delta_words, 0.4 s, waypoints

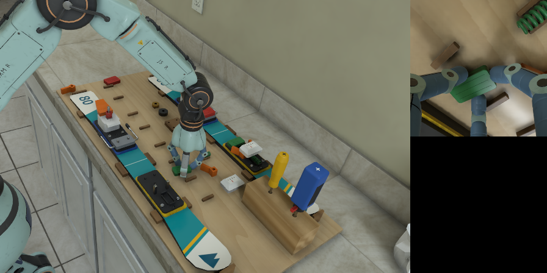R 41 724 768, 0 100 0, 82 0 -58, 29, tips 0 -22 146, 19 11 145, -20 12 146. Base. Camera 750, 8 62 78, 99 -13 0

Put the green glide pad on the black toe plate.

R up 12 cw 1 close 15t500505499i495497499m506496498 B500500500
